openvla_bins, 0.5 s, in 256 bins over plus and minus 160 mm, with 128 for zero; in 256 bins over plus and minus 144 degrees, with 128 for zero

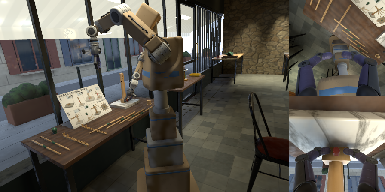R -180 56 1811, -34 77 53, -58 27 -77, 30, tips 0 -24 130, 0 23 130. L -300 -172 1128, 9 96 28, -5 -27 96, 22, tips 0 20 130, 0 -19 130. Base. Camera 582, -8 -96 -28

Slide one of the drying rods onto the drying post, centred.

143 109 96 128 127 128 31 128 134 126 128 118 124 128 128 128 128 128 128 44 128 128 128 128 128 128 128 128 128
